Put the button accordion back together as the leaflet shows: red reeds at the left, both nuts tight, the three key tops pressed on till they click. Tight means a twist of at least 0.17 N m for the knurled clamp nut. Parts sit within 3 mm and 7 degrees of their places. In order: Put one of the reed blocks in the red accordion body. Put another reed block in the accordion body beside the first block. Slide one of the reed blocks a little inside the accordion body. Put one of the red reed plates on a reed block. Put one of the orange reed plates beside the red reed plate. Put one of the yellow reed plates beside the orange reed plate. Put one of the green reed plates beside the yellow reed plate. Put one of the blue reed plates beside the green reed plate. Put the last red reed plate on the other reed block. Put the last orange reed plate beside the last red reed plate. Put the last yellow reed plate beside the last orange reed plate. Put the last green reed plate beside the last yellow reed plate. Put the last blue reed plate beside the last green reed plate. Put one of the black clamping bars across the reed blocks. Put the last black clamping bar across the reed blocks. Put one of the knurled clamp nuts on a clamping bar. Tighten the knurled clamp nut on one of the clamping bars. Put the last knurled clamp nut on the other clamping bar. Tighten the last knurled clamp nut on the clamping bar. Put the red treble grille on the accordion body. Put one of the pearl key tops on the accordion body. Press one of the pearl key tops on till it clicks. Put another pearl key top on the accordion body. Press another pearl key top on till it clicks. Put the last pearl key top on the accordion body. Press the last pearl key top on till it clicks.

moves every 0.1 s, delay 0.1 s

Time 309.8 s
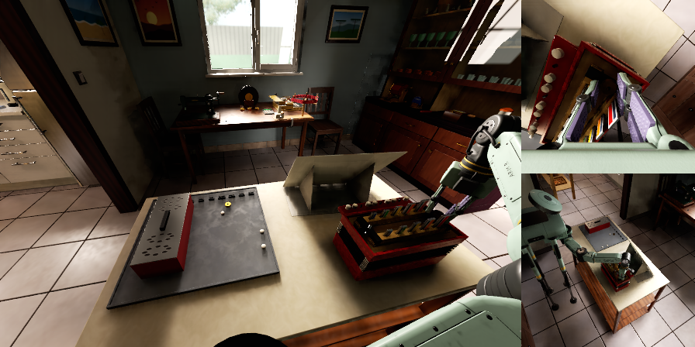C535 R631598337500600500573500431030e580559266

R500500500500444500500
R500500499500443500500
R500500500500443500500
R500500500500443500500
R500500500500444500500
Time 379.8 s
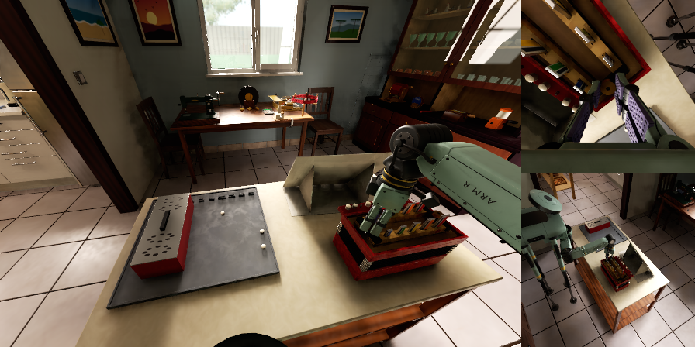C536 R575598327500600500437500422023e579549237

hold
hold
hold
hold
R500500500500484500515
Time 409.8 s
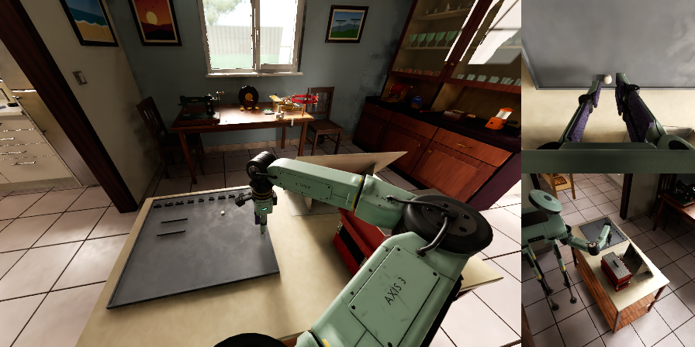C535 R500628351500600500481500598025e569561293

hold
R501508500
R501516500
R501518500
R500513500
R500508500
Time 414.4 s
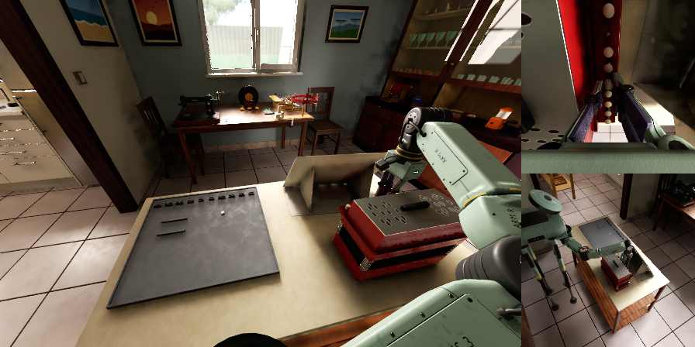C535 R602598356500600500482500598013e579559272

hold
R500501500
R500503500
R500505500
R500505500
R500505500
R500505500
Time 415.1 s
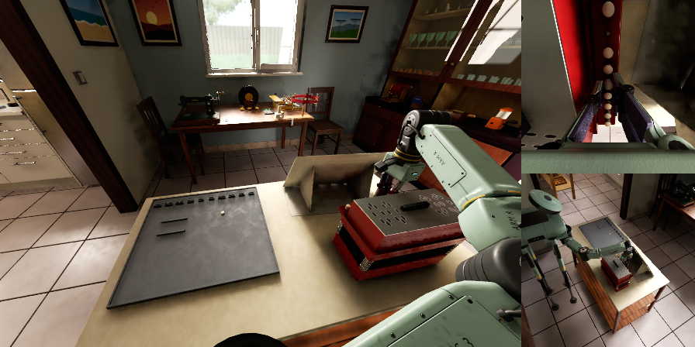C536 R602600356500600500482500598013e579559271

hold
R500502500
hold
hold
hold
R499500500500500500514
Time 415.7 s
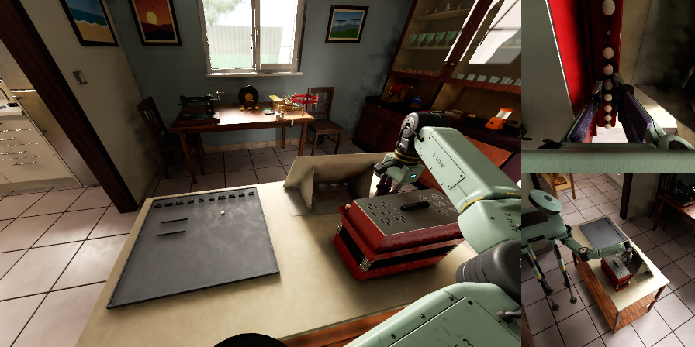C535 R602602356500600500482500598013e579560271

R499499500500500500508
R500499500
hold
hold
hold
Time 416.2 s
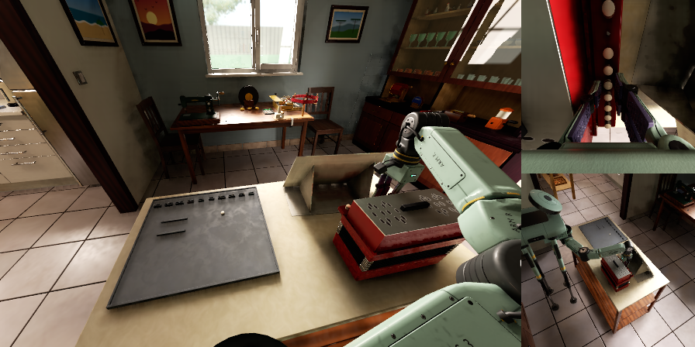C536 R602601356500600500482500598021e579560271

R500497500
R500494501
R499494504
R498496508
R498499510
R498502510
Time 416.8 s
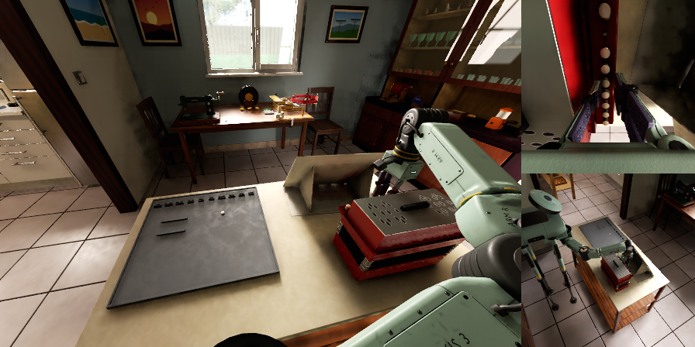C535 R602599358500600500482500598021e578559273

R499504506
R500504502
R500504500
R500504500
R500503500
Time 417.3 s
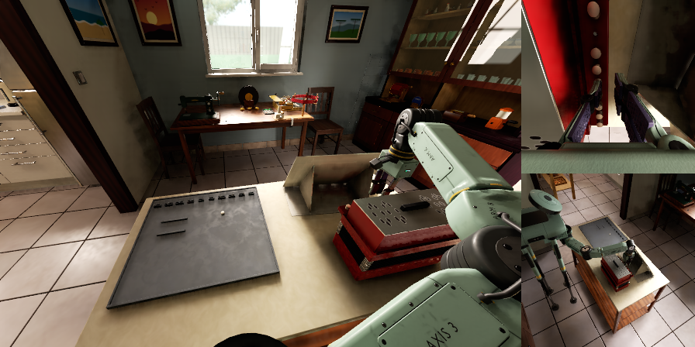C535 R601601361500600500482500598021e577560276

R500503500
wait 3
R499490500
R495477499500500501504
R480475498
R462484496
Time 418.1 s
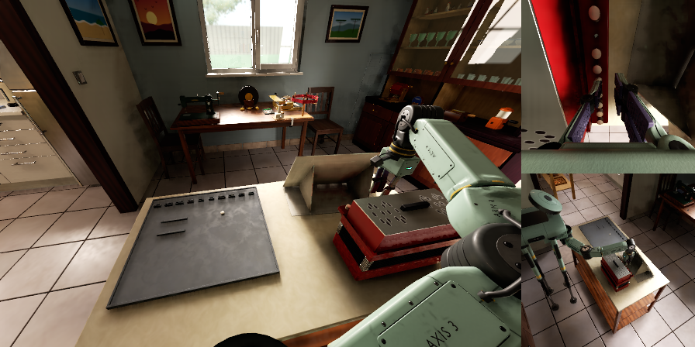C536 R600597360500600500482500598021e576558276

R448497496
R439505495500500500500
R435508496
R434510497
R433511499
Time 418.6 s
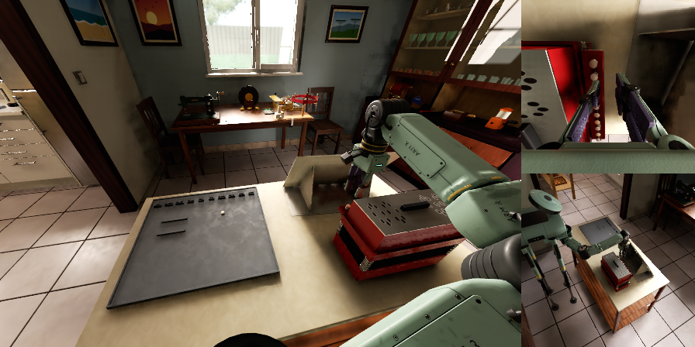C535 R574595359501600500482500598025e578555271

R435512501
R434514502
R436516503e492498520
R437516504
R436516505
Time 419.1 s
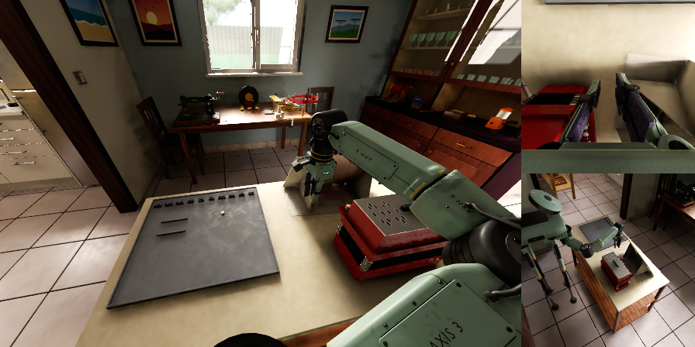C536 R539602359501600500482500598025e575555278

R436516507
R437516508
R436516509
R438516510
R436516512500499501500
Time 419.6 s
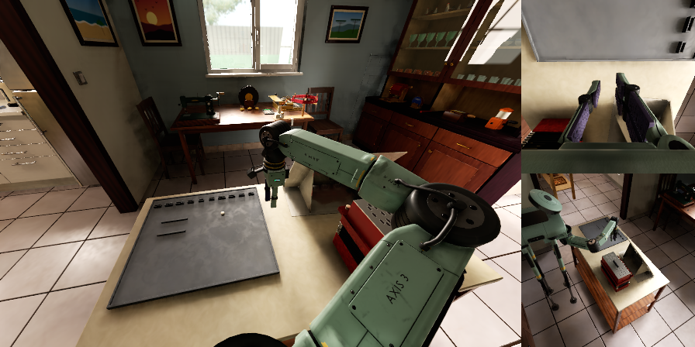C536 R506610363501600500482500598025e565555295

R437516513
R439516514
R439517515
R446519514501500500500
R456521512
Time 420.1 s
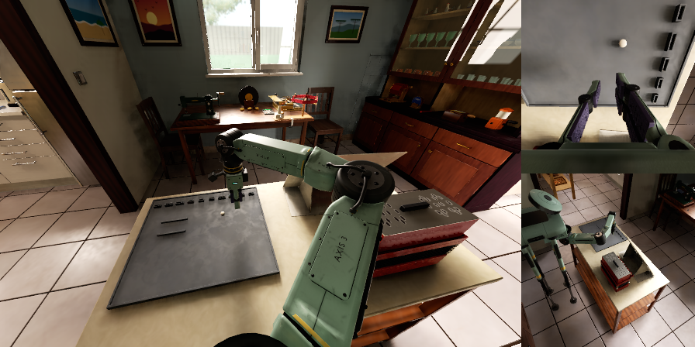C535 R472619370500600499481501598025e545558316

R471521509
R486518505
R496511503
R499504501
hold
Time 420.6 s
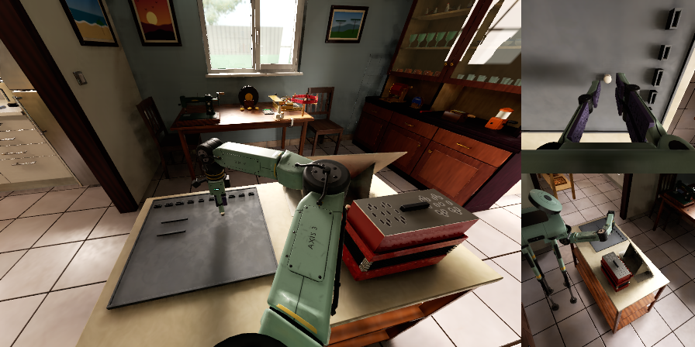C536 R459628374500600500481500598025e534563324

hold
hold
hold
R501508500
R501516499
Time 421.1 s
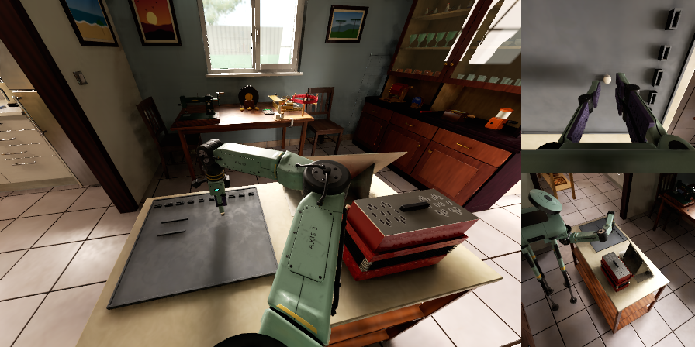C535 R459629374500600500481500598025e534563324

R501518499
R501513500
R501506500
hold
R500501500
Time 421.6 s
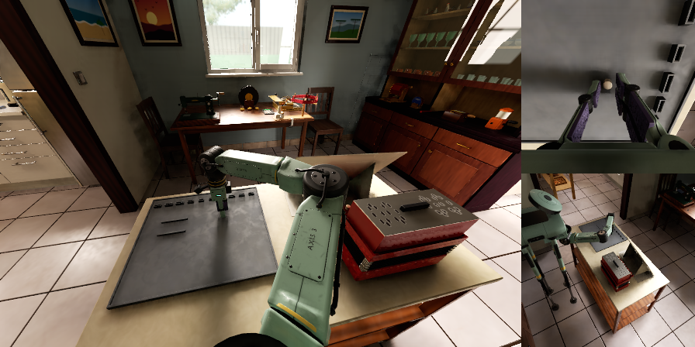C535 R459635373500600500481500598025e535566324

R499500500500500500483
hold
R500500500
hold
hold
hold
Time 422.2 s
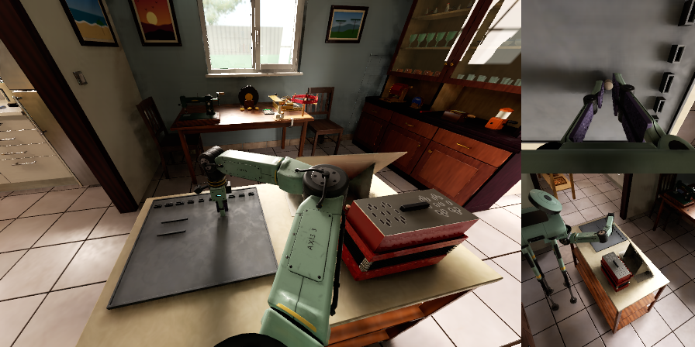C535 R459635374500600500481500598013e535566324

hold
hold
hold
R500500500500500500504
hold
hold
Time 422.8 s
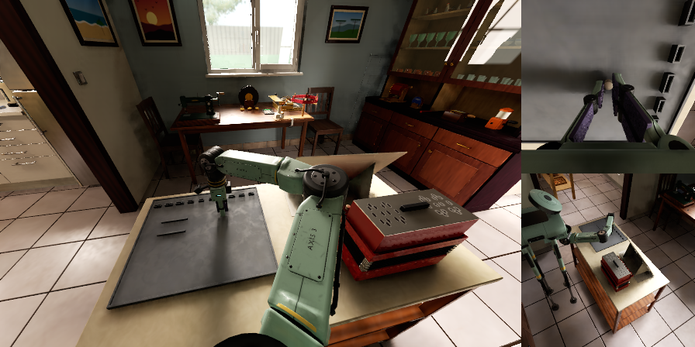C535 R459635373500600500481500598013e535566324

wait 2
R501487500
R505473499
R521464497
R538463494
R552465492
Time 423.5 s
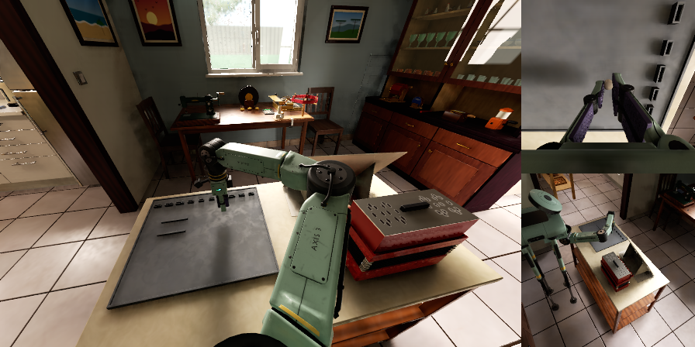C535 R463626373500600500481500598013e538561322

R558470490
R561473490
R561473490
R561473491
R562473490
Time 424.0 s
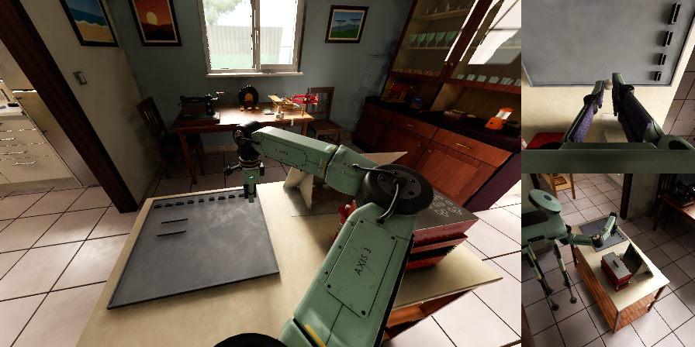C536 R493610368500600501481499598013e557554304

R562474490
R562474490
R563477491
R563480491
R565483490
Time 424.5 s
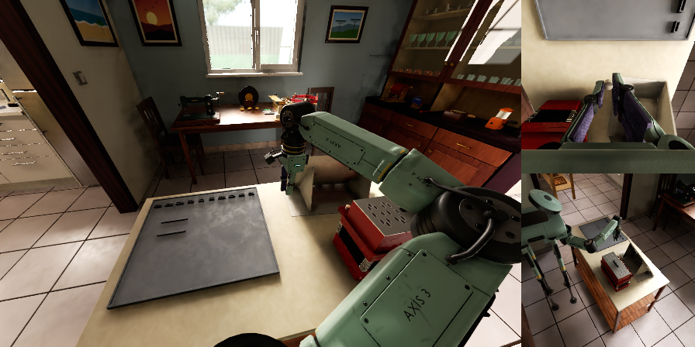C535 R525596363500600500481499598013e570551285

R565484490
R566485490
R565486490500501499500
R563488490
R562491490
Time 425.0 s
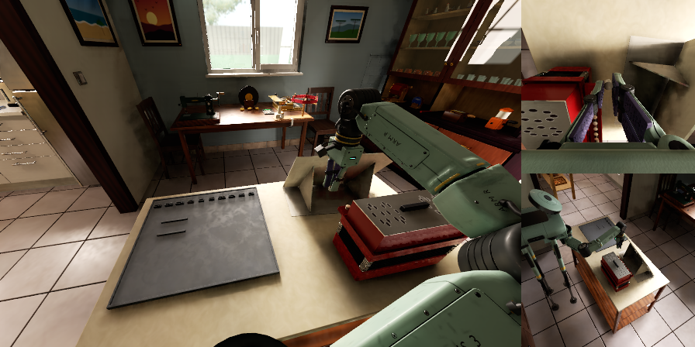C535 R560587357499600500482500598013e576551272

R550506492
R538522495
R521529498
R509527499
R501521500
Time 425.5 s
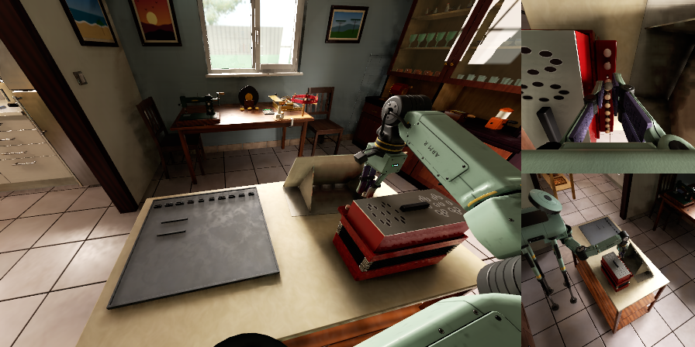C536 R583592353500600500482500598013e579556266

R500515500500500500500
R500508500
hold
hold
hold
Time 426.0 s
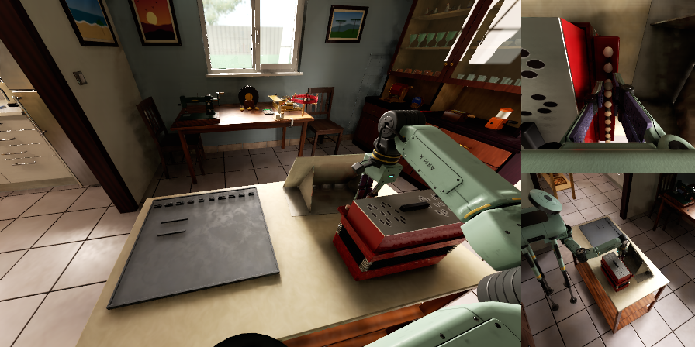C535 R584599353500600500482500598013e581559265

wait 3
R500501500
R500503500
R500506500
R500506500
R500506500
hold
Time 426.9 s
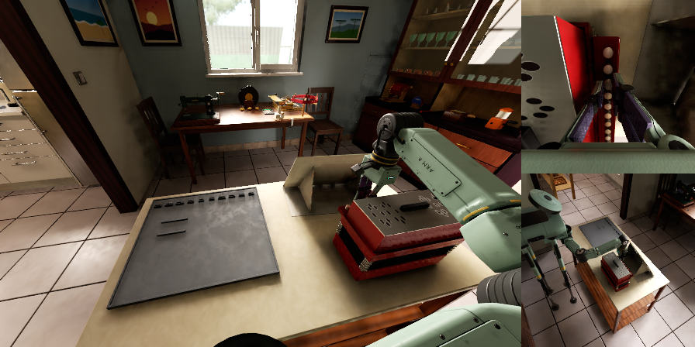C536 R584601353500600500482500598013e581560265

hold
hold
R500500500500500500515
R500500500500500500508
hold
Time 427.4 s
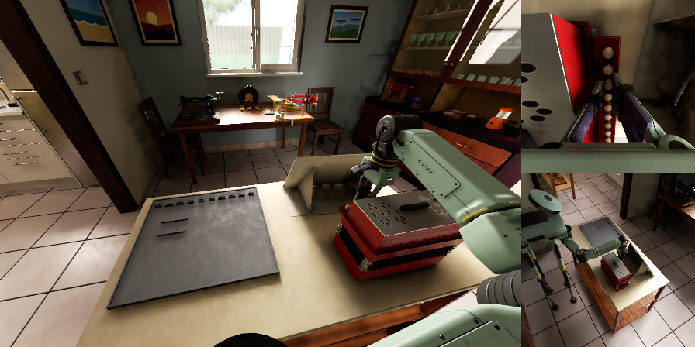C535 R584602353500600500482500598015e581561265

hold
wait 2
R500496500
R500493501
R499493504
R498497507
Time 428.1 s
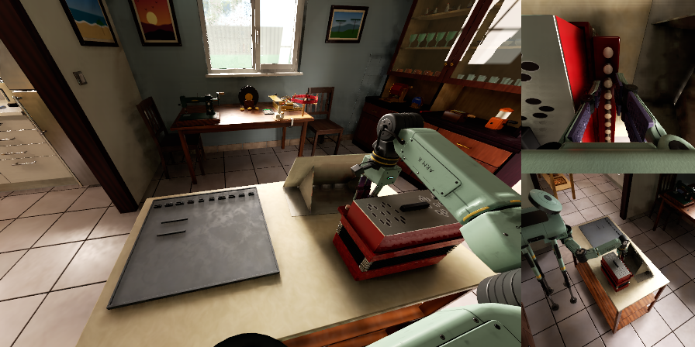C535 R584600353500600500482500598021e581560265

R497500509
R498502510
R499503506
R500504502
R500504500
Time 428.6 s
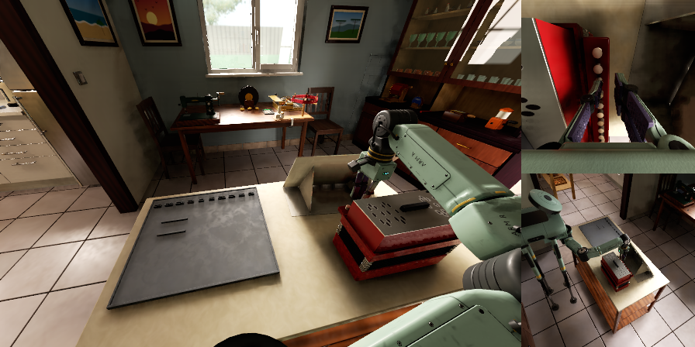C536 R583600357500600500482500598021e580560269

R500504500
R500504500
hold
hold
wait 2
R500492500
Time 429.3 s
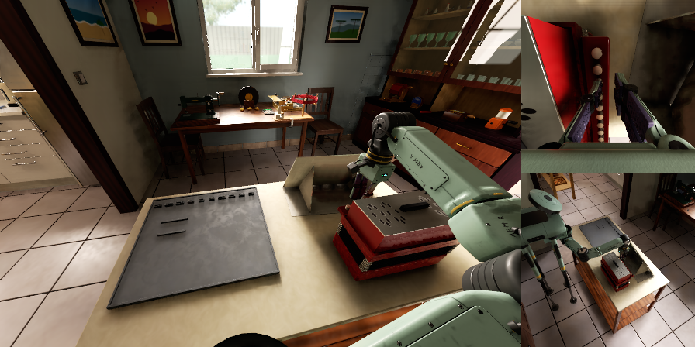C535 R583601357500600500482500598021e580560269

R500480500500500500519
R499466499
R497460497
R492457490
R487460483
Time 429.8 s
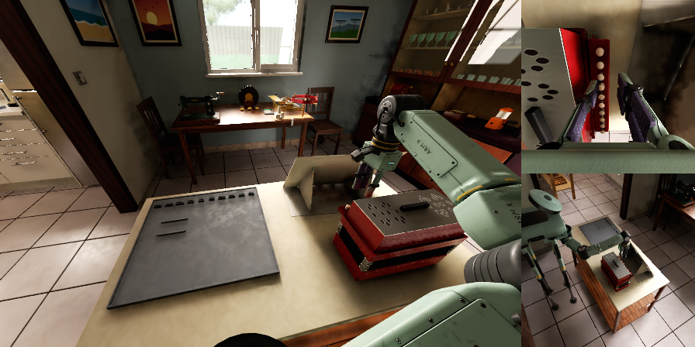C536 R582589357500600500482500598036e578554270

R484467477
R482479477
R487496482
R492508489
R496510495
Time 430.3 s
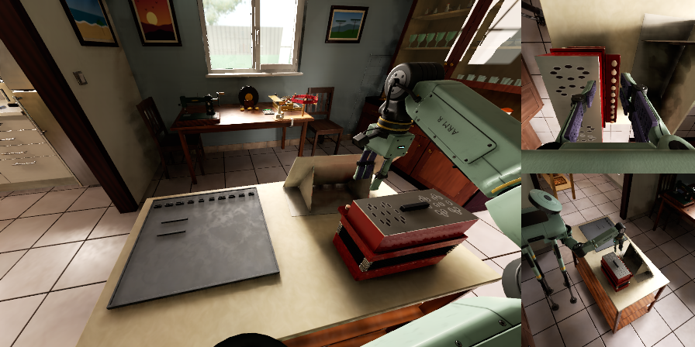C535 R575575346501600501482500598040e577547262

R499504499
hold
hold
hold
hold
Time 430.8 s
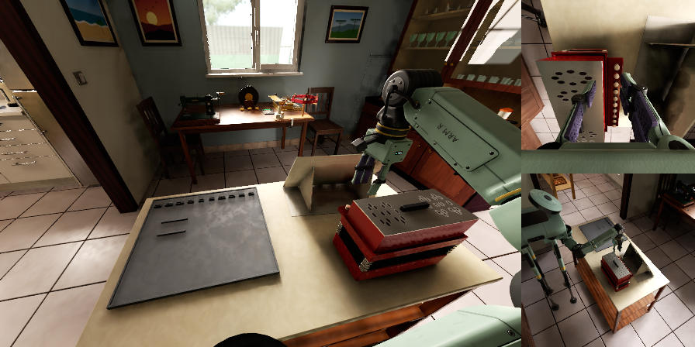C536 R574577345500600500482500598040e578548261

hold
hold
hold
hold
hold
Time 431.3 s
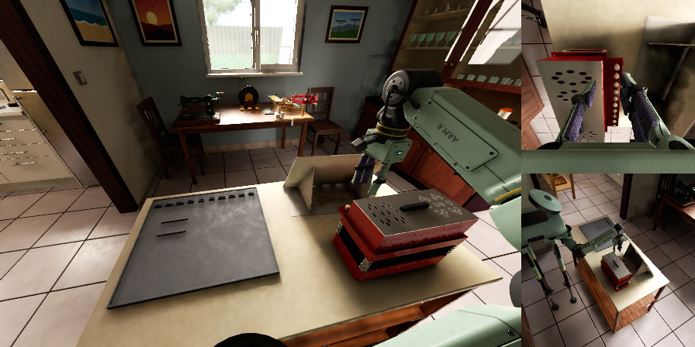C536 R574577345500600500482500598040e578548261

done
